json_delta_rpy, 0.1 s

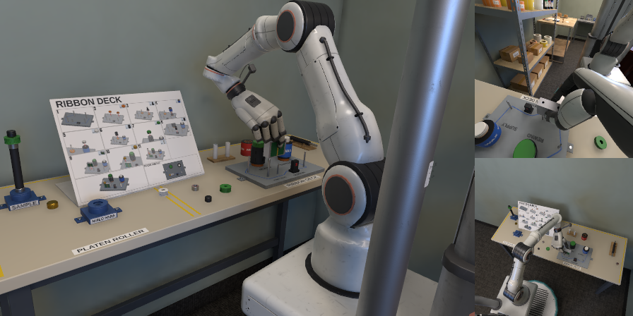R 504 -282 133, -4 -46 -88, -99 10 -1, 9, tips 23 45 176, 23 86 178, 9 64 89, -14 61 79, -31 59 72. Base. Camera -204 604 450, 67 -67 -32, -70 -71 5

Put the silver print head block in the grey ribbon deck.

{"arm": {"position": {"x": -0.3, "y": -0.4, "z": -2.3}, "rotation": {"roll": 0.0, "pitch": 0.1, "yaw": 0.2}, "grip": 0.00}}
